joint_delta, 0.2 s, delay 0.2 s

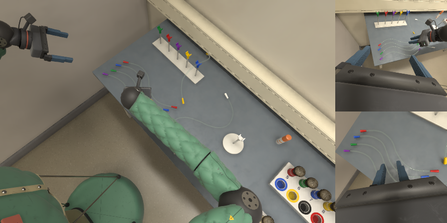R joints 62 16 -97 106 30 -63 57, 627 229 111, 41 40 -82, 71 -70 1, 30. L joints -29 36 38 141 -114 70 -14, 483 471 315, 71 -32 -63, -42 -91 -1, 110. Torso joints 795. Camera 423 -176 1006, 23 25 -94, 74 -67 0

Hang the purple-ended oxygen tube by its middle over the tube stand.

R487477455497505558432503 L501501500501500501502500 T499
